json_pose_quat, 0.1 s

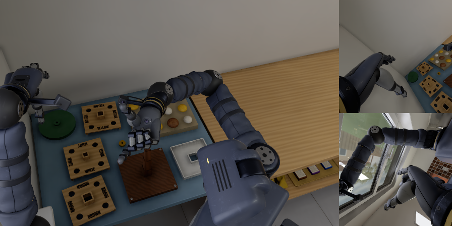R 315 100 614, -9 67 73, -50 61 -62, 72, tips 15 -12 123, 15 106 124, 6 44 74, -10 40 66, -22 39 60. L 550 141 594, 24 -24 -94, -67 67 -34, 96, tips 15 12 123, 21 -106 124, 4 -106 125, -13 -107 122, -28 -104 102. Base. Camera -2 390 1199, 36 -53 -77, -78 -63 7
{"right": {"position": [0.315, 0.100, 0.614], "rotation": [0.895, -0.361, 0.056, 0.257], "gripper": 0.072, "thumb": [0.015, -0.012, 0.123], "index": [0.015, 0.106, 0.124], "middle": [0.006, 0.044, 0.074], "ring": [-0.010, 0.040, 0.066], "little": [-0.022, 0.039, 0.060]}, "left": {"position": [0.550, 0.141, 0.594], "rotation": [0.066, -0.377, 0.910, -0.158], "gripper": 0.096, "thumb": [0.015, 0.012, 0.123], "index": [0.021, -0.106, 0.124], "middle": [0.004, -0.106, 0.125], "ring": [-0.013, -0.107, 0.122], "little": [-0.028, -0.104, 0.102]}, "base": [0.000, 0.000, 0.000]}

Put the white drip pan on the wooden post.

{"right": {"position": [0.392, 0.068, 0.620], "rotation": [0.861, -0.219, 0.306, 0.341], "middle": [0.006, 0.044, 0.075], "little": [-0.021, 0.039, 0.060]}}
